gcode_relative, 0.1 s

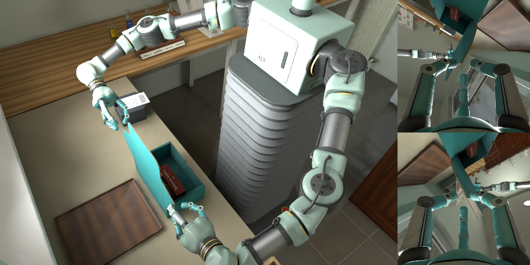R 601 -208 200, 0 94 -34, -50 29 82, 30, tips 0 -23 147, 20 11 147, -20 12 147. L 602 203 206, 0 -94 -34, 50 30 -81, 30, tips 0 23 147, 20 -11 147, -20 -12 147. Base. Camera 789 549 989, -39 -54 -75, -83 56 2

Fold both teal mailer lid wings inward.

T1 G91 G1 X0.0 Y0.0 Z0.0 A0.0 B0.0 C0.0 S30.3
T2 G91 G1 X0.0 Y0.0 Z0.0 A0.0 B0.0 C0.0 S29.3
